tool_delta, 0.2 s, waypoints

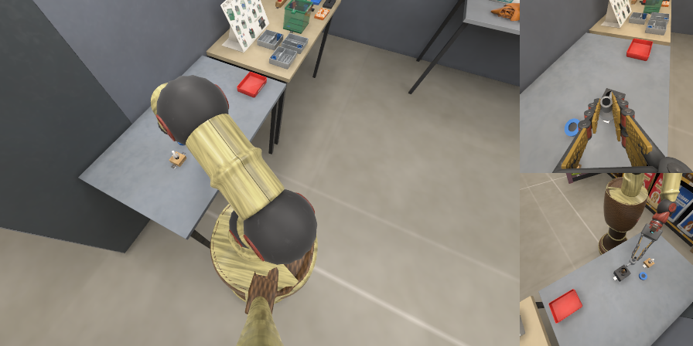R -288 732 674, 3 68 73, 100 1 -5, 22. Camera 936, 0 89 46, 100 0 0

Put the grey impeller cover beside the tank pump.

R428484479508499492478
